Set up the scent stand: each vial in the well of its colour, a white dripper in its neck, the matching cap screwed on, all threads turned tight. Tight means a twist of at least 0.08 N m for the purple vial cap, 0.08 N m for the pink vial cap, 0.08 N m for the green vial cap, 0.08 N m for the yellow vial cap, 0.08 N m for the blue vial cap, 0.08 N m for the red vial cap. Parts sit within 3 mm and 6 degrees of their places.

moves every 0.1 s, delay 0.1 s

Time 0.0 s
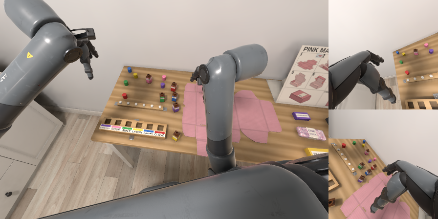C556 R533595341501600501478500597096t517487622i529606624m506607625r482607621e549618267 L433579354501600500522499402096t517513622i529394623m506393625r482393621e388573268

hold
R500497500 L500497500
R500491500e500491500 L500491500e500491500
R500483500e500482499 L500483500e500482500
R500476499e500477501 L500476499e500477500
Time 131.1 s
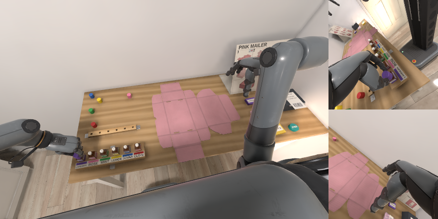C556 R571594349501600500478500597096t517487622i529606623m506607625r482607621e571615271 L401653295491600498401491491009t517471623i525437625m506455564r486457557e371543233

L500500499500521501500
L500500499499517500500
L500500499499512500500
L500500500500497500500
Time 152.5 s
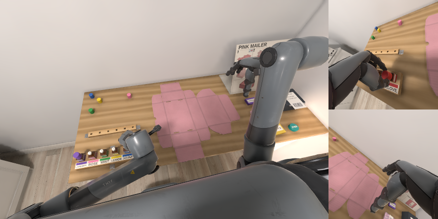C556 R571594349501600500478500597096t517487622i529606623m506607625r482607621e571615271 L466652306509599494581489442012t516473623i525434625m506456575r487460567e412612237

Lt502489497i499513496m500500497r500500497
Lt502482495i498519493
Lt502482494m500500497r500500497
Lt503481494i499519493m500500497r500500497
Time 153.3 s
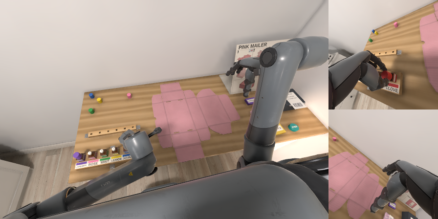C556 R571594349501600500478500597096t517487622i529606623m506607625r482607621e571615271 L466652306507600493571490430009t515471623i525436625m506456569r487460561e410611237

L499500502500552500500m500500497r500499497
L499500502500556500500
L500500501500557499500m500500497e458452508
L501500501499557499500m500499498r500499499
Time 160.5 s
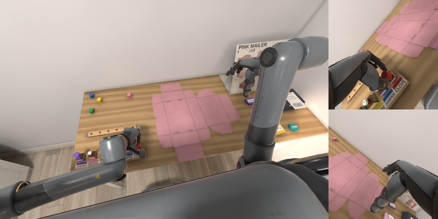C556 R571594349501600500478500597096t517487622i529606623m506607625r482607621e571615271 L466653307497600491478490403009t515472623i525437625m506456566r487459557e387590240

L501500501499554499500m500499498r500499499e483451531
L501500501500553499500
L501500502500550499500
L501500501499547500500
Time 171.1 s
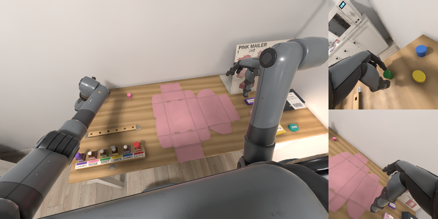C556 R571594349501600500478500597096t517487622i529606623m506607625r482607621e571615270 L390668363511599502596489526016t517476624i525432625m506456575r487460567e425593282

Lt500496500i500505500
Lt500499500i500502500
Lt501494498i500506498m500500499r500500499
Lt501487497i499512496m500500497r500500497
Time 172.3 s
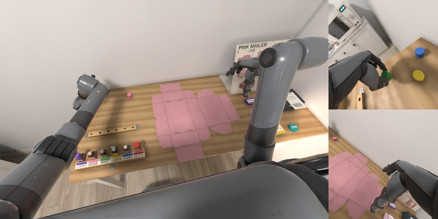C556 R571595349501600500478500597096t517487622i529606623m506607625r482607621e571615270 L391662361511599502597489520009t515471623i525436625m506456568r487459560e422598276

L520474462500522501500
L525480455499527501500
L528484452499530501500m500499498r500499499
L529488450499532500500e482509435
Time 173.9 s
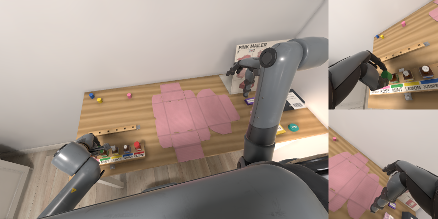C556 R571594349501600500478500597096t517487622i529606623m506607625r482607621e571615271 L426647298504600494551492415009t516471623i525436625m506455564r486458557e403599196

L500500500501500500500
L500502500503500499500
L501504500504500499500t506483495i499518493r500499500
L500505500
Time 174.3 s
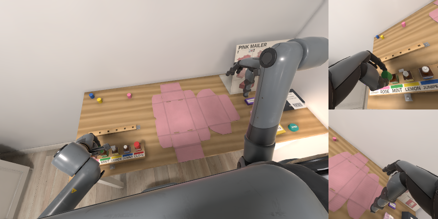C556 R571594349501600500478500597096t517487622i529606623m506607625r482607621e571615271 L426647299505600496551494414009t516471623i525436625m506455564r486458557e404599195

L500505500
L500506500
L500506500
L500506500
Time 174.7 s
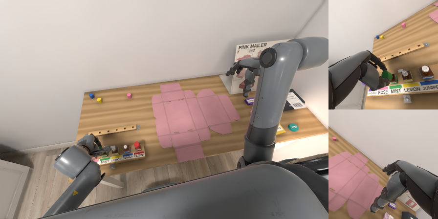C556 R571594349501600500478500597096t517487622i529606623m506607625r482607621e571615271 L426650299505600498551495414010t518472623i525436625m506455564r486457557e405599194

L500505500
L500504500
hold
hold
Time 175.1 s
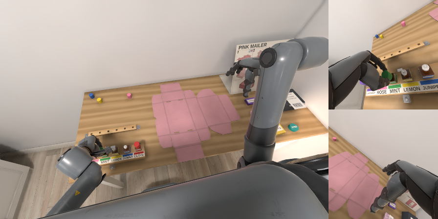C556 R571594349501600500478500597096t517487622i529606623m506607625r482607621e571615271 L426652299505600498551495414010t518472623i525436625m506455564r486457557e405599194

L500500500
Lt503483495
hold
hold
hold
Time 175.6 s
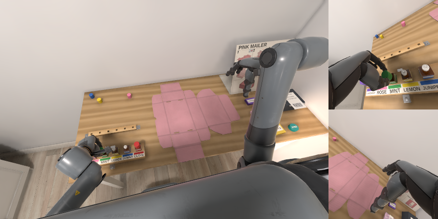C556 R571594349501600500478500597096t517487622i529606623m506607625r482607621e571615271 L426652299505600498551495414010t517472623i525436625m506455564r486457557e405599194

hold
L500500500500514500500
L500501501500529500500t503482495i498519493
L500501501500540500500
L500501501500545499500e450447517
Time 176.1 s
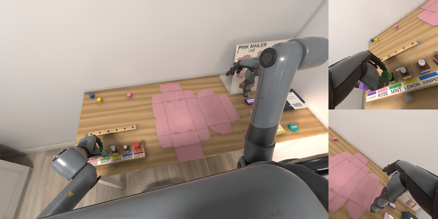C556 R571594350500600500478500597096t517487622i529606623m506607625r482607621e571615271 L426652299504600497533496406010t517472623i525436625m506455564r486457557e398594194

L500501501500542499500
L500501501500536499500
L501500501500531499500
L501500501500530499500
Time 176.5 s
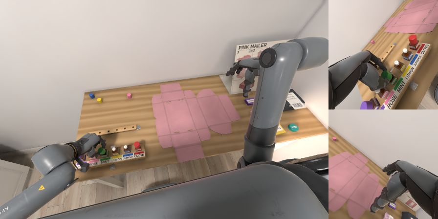C556 R571594349501600500478500597096t517487622i529606623m506607625r482607621e571615271 L427652300502600495473496404010t516472623i525437625m506455564r486457557e381573203

L501501501500532500500
L500501501500533500500
L499501500499533500500
L500501500499533500500e497494526
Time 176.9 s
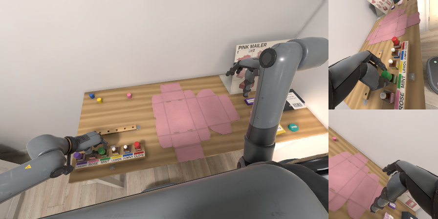C556 R571594350501600500478500597096t517487622i529606623m506607625r482607621e571615271 L427652300500600495432496427010t516472623i525437625m506455564r486457557e373557219

L502500499499534500500
L503500499499537499500
L503501499499543499500
L503501499500550499500
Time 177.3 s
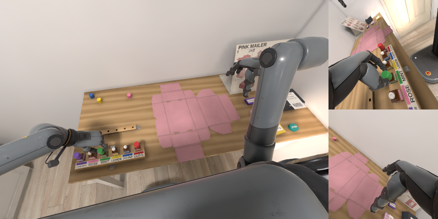C556 R571594350501600500478500597096t517487622i529606623m506607625r482607621e571615271 L427652300497600496405496469010t516472623i525437625m506455564r486457557e372557229

L503501499500554500500
L503500498499555501500
L502500498499555501500
L502501498499556501500t505482494
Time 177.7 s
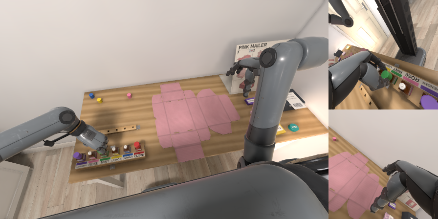C556 R571594349501600500478500597096t517487622i529606623m506607625r482607621e571615271 L428652300496600499410497544010t516472623i525437625m506455564r486457557e375567242

L501501497499556501500e514509534
L501500497500555501500
L501500498500555501500
L500500498500555501500
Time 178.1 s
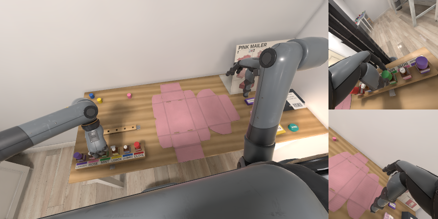C556 R571595349501600500478500597096t517487622i529606623m506607625r482607621e571615270 L428652299497600503472497596010t517472623i525437625m506455564r486457557e380571255

L500500498500555501500e506493519
L500500498500554500500e504482521
L499500499500546500500e502480517
L499500499500536500500t503486497i499515495e501483512
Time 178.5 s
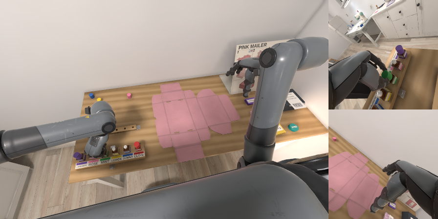C556 R571594349501600500478500597096t517487622i529606623m506607625r482607621e571615271 L428652298500600504550496586010t517472623i525436625m506455564r486457557e383568264

L500500499500520500500t501495499i500505499
L500499499500505500500t500501500i500499500
L500497500500487500500t500501500i500499500
L501493501500471500500t500502500i500498500
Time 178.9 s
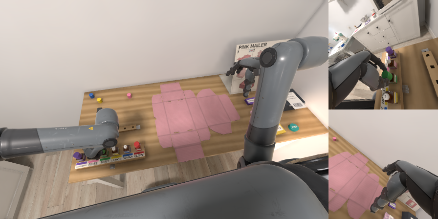C556 R571594349501600500478500597096t517487622i529606623m506607625r482607621e571615271 L428652298501600504576496565011t517473623i525435625m506455564r486457557e383563267

L501492501500457500500t500502500i500498500
L501493502500449499500t500504500i500497500e495497492
L501496502500445499500t500502500e492495488
L501499502501444499500i500497500m500501505r500502504e491496484
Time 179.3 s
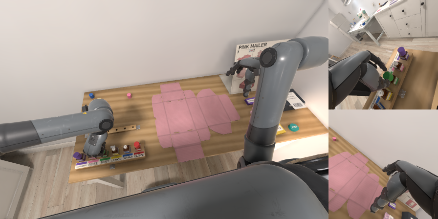C556 R571594349501600500478500597096t517487622i529606623m506607625r482607621e571615271 L428649298499600504528496596015t517475623i525433625m506455564r486457557e382563265

L500500502501444500500t500501500m500500506r500503506
L499500502500445500500m500500506r500502507
L498500502500444499500m500500506r500501506
L498500502501444499500m500501505r500500504
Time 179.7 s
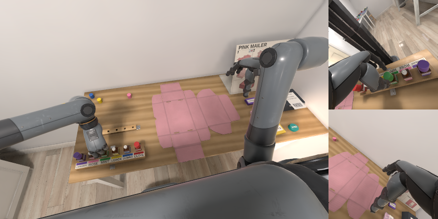C556 R571594349501600500478500597096t517487622i529606623m506607625r482607621e571615271 L428649299495600503457495590018t517477623i526430625m506456568r487459561e378561256

L498500501501445500500m500501504e488481467
L498500501501444500500r500500501
L498500501501443500500m500500501r500500501
L497500500501446501500
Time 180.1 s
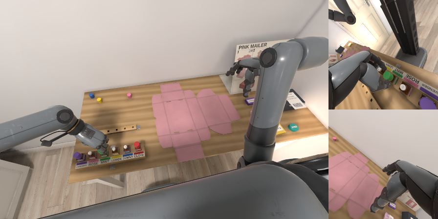C556 R571594349501600500478500597096t517487622i529606623m506607625r482607621e571615271 L428649300494600498402494519018t517477623i526430625m506456574r487460566e373554242

L498500499501453501500
L499500499501461500500
L500500499501465500500
Re500500499 L500500499501466500500e501509472
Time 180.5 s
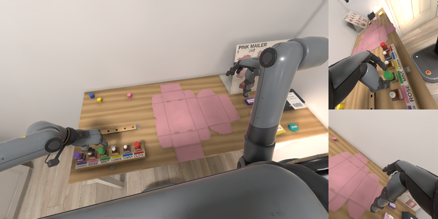C556 R571594350501600500478500597096t517487622i529606623m506607625r482607621e571615271 L426649300495600494413492451018t517477623i526430625m506456575r487460567e371547230

L501499498501466500500
L500500497501465500500
L501500498501460500500e507530469
L500501498500452501500
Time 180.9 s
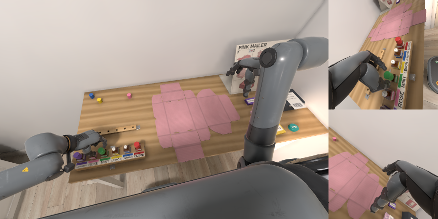C556 R571594350501600500478500597096t517487622i529606623m506607625r482607621e571615271 L426649300497600492444492418018t517477623i526430625m506456575r487460567e372553219

L499500498500445501500
L499499498500443501500
L500501498500444501500
L501504498500444501500e538566501
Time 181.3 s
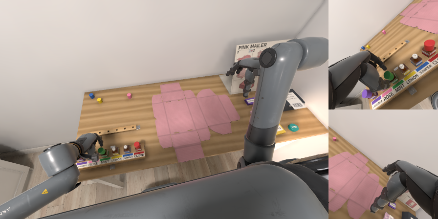C556 R571594350501600500478500597096t517487622i529606623m506607625r482607621e571615271 L426649299504600491523491403018t517477623i526430625m506456575r487460567e380574207

L502507498499444501500e542562511
L503508499498445500500i500502499e548558517
L504506499499450500500t500496500i500506499e547548519
L504503498499459501500i500505500e541535518
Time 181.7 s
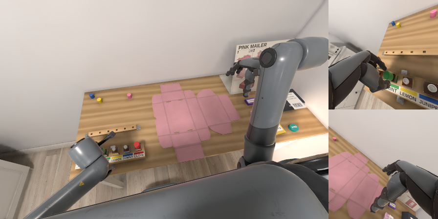C556 R571594349501600500478500597096t517487622i529606623m506607625r482607621e571615271 L426651298510599496587489452018t517477623i526430625m506456575r487460567e397600209

L503500499499473500500t500496500e528521514
L502500500499489500500t500496500i500504500
L501500500t500501500i500501500
Lt501494499i500508498m500500499r500500499
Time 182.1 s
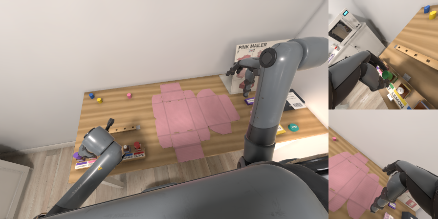C556 R571594349501600500478500597096t517487622i529606623m506607625r482607621e571615271 L427652298511599500599489492012t517474623i525434625m506456575r487460567e409610214

Lt502486496i499515495m500500497r500500497
Lt502481494i499519493
Lm500500497r500500497
Lt503481495i499518493m500500497r500500497
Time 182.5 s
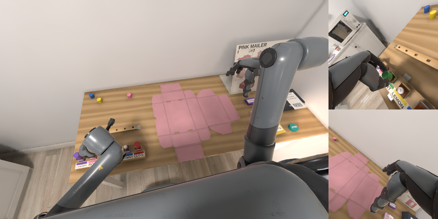C556 R571594349501600500478500597096t517487622i529606623m506607625r482607621e571615271 L427652298510599499599490491010t516473623i525437625m506456572r487460564e409610215

Lm500500497r500500497
L501499500t504482495m500500497r500500497
Lm500500497r500500497
hold
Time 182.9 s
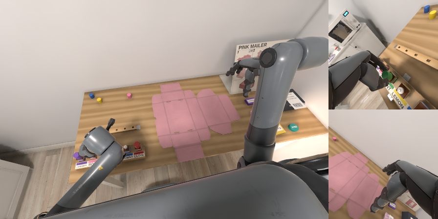C556 R571594349501600500478500597096t517487622i529606623m506607625r482607621e571615271 L427652298510599499599490491009t515472623i525437625m506456569r487459561e409610215

Lm500500497r500499497
hold
L500500500500503500500
L500500500500515500500i498519493m500499498r500499499
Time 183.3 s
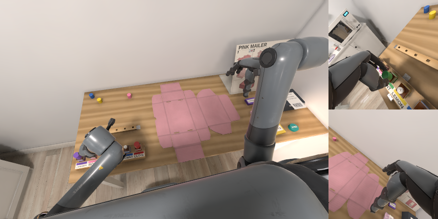C556 R571594349501600500478500597096t517487622i529606623m506607625r482607621e571615271 L427652298510599499599490491009t515472623i525437625m506456565r487459558e409610215

L499500500500530500500
L498500501500544500500e458463484
L498499501500553500500
L499499501500556499500
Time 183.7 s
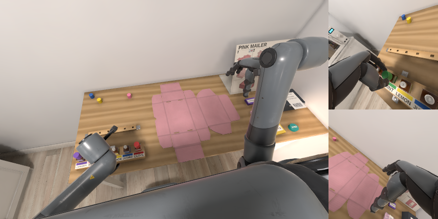C556 R571595349501600500478500597096t517487622i529606623m506607625r482607621e571615271 L427652298508600495587490452010t515472623i525437625m506455564r487458557e398601210

L500499502500556499500e458440495
L501500502500556499500
L501500502500555499500
L501499502500550499500
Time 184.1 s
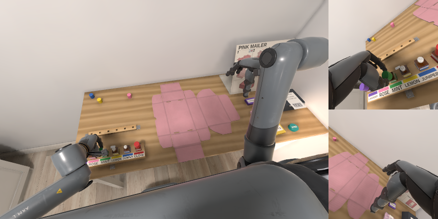C556 R571594350501600500478500597096t517487622i529606623m506607625r482607621e571615271 L426652299502599490524490403010t515472623i525437625m506455564r487458557e381577208

L500499501500546500500
L500500501500544500500
L500500502500544499500t505482495r500499500
L500499502499541499500
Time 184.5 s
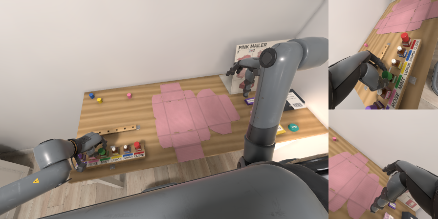C556 R571594350501600500478500597096t517487622i529606623m506607625r482607621e571615271 L427652299495599491455490411010t515472623i525437625m506455564r486458557e373559217

L500499502499538500500
L500500501499537500500
L501500500499536500500
L502499499499539500500
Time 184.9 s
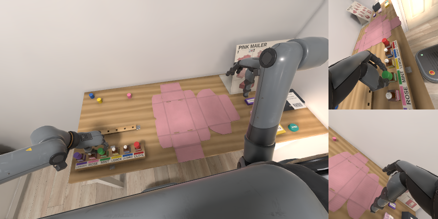C556 R571594349501600500478500597096t517487622i529606623m506607625r482607621e571615270 L427652300492600495414490450010t516472623i525437625m506455564r486457557e371550230

L502499499500544500500
L503499500499550500500
L503500500499554500500
L502500500499556500500
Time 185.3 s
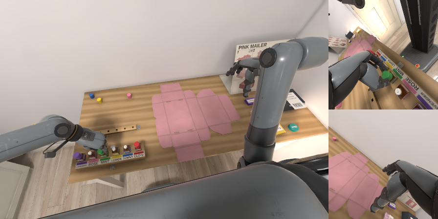C556 R571594350501600500478500597096t517487622i529606623m506607625r482607621e571615271 L428652300490600501401490512010t516472623i525437625m506455564r486457557e372555240

L501499499499557501500
L501499498500558501500e512510533
L501499498500557501500
L500500498500557501500
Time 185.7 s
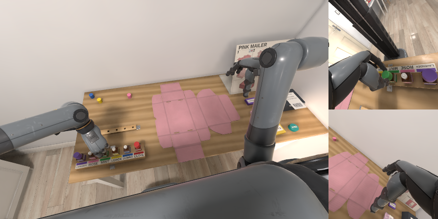C556 R571594349501600500478500597096t517487622i529606623m506607625r482607621e571615271 L429652299495600508442491581010t516472623i525437625m506455564r486457557e377561253

L500500498499557501500
L499499499500557502500
L499499499500556501500
L499499499500547501500e504496510
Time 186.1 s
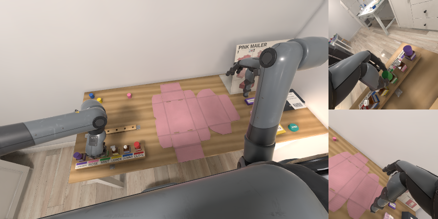C556 R571594349501600500478500597096t517487622i529606623m506607625r482607621e571615271 L428652298503600509522490597010t516472623i525437625m506455564r486457557e381563262

L500500500500537501500t504486496i499514495
L500500501501522501500t501495499i499505499
L500499500501505500500t500501500i500499500
L500495500500487500500i500499500
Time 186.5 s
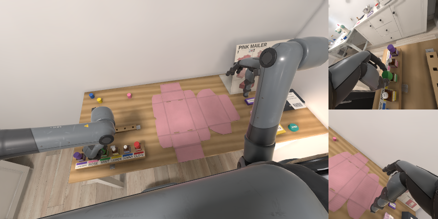C556 R571594350501600500478500597096t517487622i529606623m506607625r482607621e571615271 L428652298507600507569491571011t517473623i525436625m506455564r486457557e382562265

L501493501500472500500t500502500i500499500
L501493501500459500500t500502500i500498500
L501494501500450500500t500504500i500497500
L501496502500447500500t500503500m500501502r500501502
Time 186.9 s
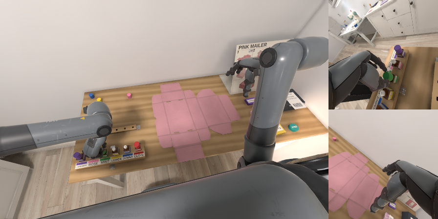C556 R571594349501600500478500597096t517487622i529606623m506607625r482607621e571615271 L428650298503600509539490591014t517475623i525434625m506455564r486457557e381562263

L501498502500446499500i500498500m500501505r500502504
L500500502500447499500i500498500m500500506r500502506e490493480
L499500502500447499500m500500506r500502506
L499500502501446500500m500500506r500501505
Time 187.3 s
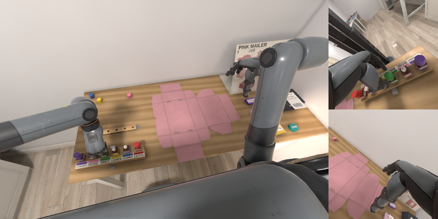C556 R571594349501600500478500597096t517487622i529606623m506607625r482607621e571615271 L429649299496600509462490592017t516477623i526431625m506456568r487459560e378561256

L499500502501446500500m500500505r500501504
L499500501501446499500e491484471
L498500501501446499500
L497500501501447499500m500500501
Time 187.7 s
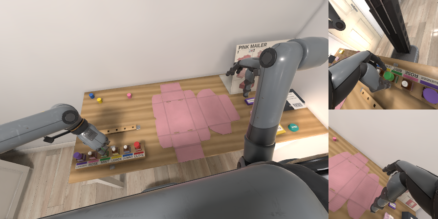C556 R571594349501600500478500597096t517487622i529606623m506607625r482607621e571615271 L428649300490599503407490536018t516477623i526430625m506456574r487460566e373556244

L497501500501448500500
L498501499501452500500
L499500499501457500500
Re501500500 L500500499501461499500e501507471
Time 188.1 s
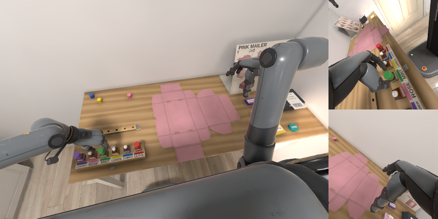C556 R571594349501600500478500597096t517487622i529606623m506607625r482607621e571615271 L427649300490599495409489461018t516478623i526430625m506456575r487460566e371549232

L500500499501462499500
L500500498501462500500
L500500498501459501500e506528469
L500501498501453501500
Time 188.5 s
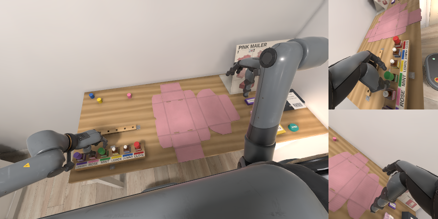C556 R571594350501600500478500597096t517487622i529606623m506607625r482607621e572615271 L426649300495599490445489417018t516478623i526430625m506456575r487460566e372553221

L499500498501448501500
L499499498501446501500
L500501498501446501500e527558486
L501505498501445501500
